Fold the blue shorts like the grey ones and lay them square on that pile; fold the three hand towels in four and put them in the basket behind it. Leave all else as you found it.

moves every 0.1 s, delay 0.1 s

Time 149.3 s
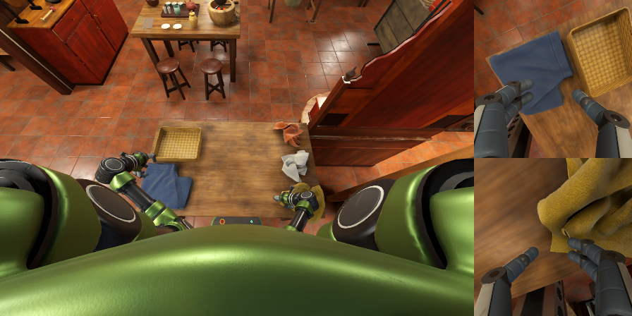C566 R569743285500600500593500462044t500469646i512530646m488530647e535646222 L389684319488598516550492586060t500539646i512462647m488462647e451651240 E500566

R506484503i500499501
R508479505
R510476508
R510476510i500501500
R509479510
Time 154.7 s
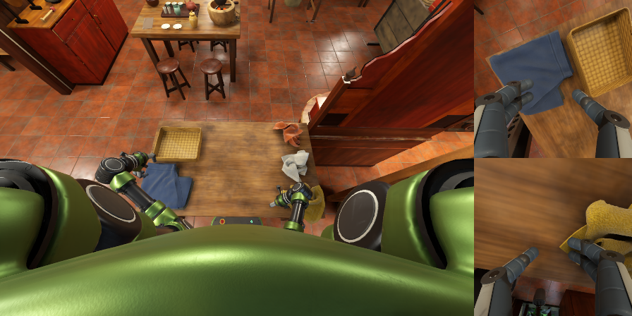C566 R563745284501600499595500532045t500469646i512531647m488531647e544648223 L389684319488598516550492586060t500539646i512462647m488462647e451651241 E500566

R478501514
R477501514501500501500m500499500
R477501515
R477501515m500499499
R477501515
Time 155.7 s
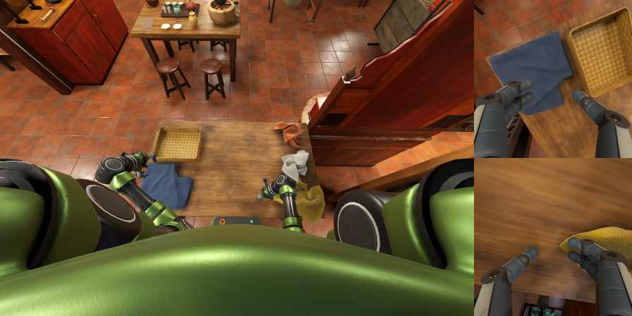C566 R544746295501600500595499532045t500469646i512531646m488531646e554649225 L389684319488598516550492586060t500539646i512462647m488462647e451651240 E500566

R474501509i500499500
R474501509m500499501
R474501509
R474501509
R474501508500501501500
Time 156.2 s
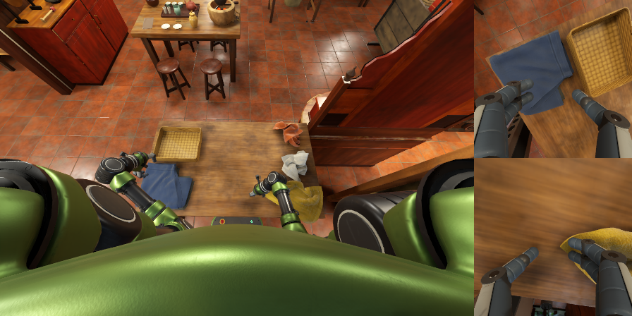C566 R534746299501600500595499531045t500469646i512531646m488531646e558650228 L389684319488598516550492586060t500539646i512462647m488462647e451651240 E500566

R474501507i500498501
R473501507
R473501507500501502500
R473501507
R473501506
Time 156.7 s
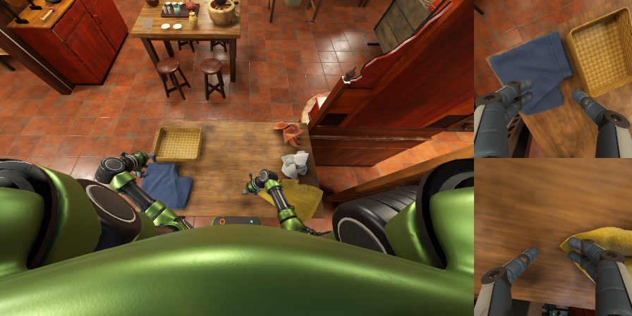C566 R523745302501600500595499530045t500469646i512531647m488531647e560650233 L389684319488598516550492586060t500539646i512462647m488462647e451651240 E500566

R473501506500501501500i500498500
R473501505
R473501504500501501500
R473501504501501501500
R473501503
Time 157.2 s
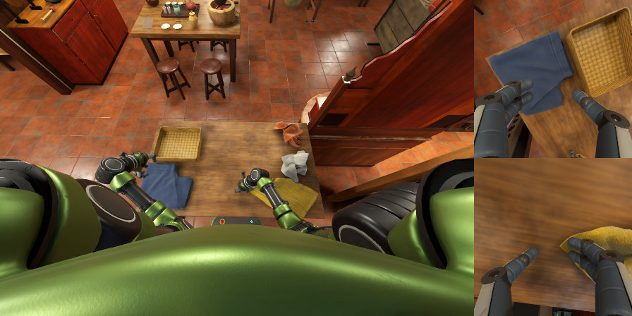C566 R512745304500600500596500529045t500469646i512531647m488531647e559651238 L389684319488598516550492586060t500539646i512462647m488462647e451651240 E500566

R473501503500502501500
R472501502i500498499
R473501501
R472501501500501501500m500498500
R473501501
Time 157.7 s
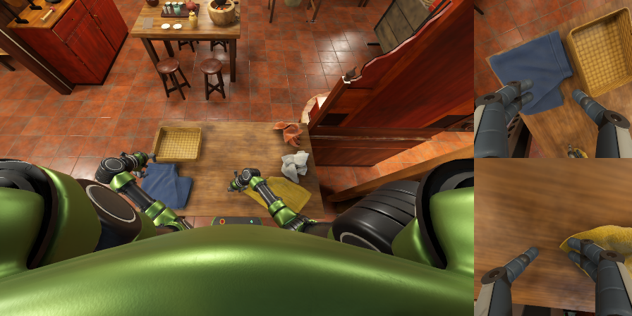C566 R500745306501600500596499527044t500469646i512530646m488531647e557651244 L389684319488598516550492586060t500539646i512462647m488462647e451651240 E500566

R472501501500502501500i500499500
R473501501
R473501501
R473501501501501501500
R472501501500501501500m500499500
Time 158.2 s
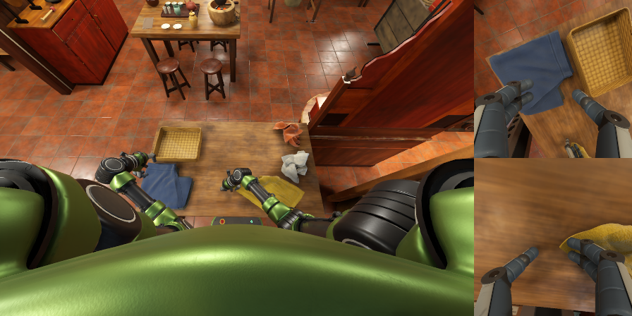C566 R490746306501600500597500525044t500469646i512530646m488530647e554651249 L389684319488598516550492586060t500539646i512462647m488462647e451651240 E500566

R472500501500502501500i500500501
R473501501
R473501501
R473501500501501501500
R475501500i500499500
